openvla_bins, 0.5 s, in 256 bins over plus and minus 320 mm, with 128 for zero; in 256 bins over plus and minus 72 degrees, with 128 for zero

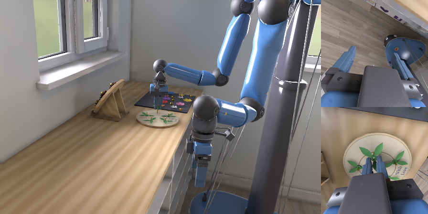R -14 -1 1587, -6 94 35, 100 4 7, 15. L 119 211 925, -6 94 35, 0 -35 94, 94. Base. Camera 603, 6 -94 -35

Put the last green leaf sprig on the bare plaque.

128 135 130 128 128 128 33 128 128 128 128 128 128 255 128 128 128
